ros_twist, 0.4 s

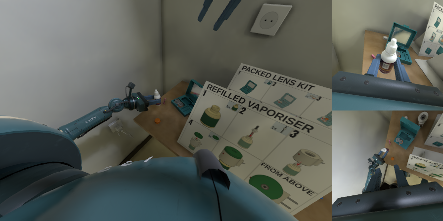R 463 22 445, 21 39 -90, 10 -92 -37, 34. L 521 206 82, 72 -64 -27, -64 -76 11, 35. Base. Head 17 49. Camera 104 23 505, 63 19 -75, 29 -96 0

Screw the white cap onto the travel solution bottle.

right_twist: {linear: {x: 0.000, y: 0.000, z: 0.000}, angular: {x: -0.07, y: -0.13, z: 0.29}}
right_gripper: {position: 0.034}
left_twist: {linear: {x: -0.006, y: 0.003, z: -0.079}, angular: {x: 0.18, y: -0.20, z: 0.09}}
left_gripper: {position: 0.025}
cmd_vel: {linear: {x: 0.000, y: 0.000}, angular: {z: 0.000}}
head: {pan: 0.00, tilt: 0.00}
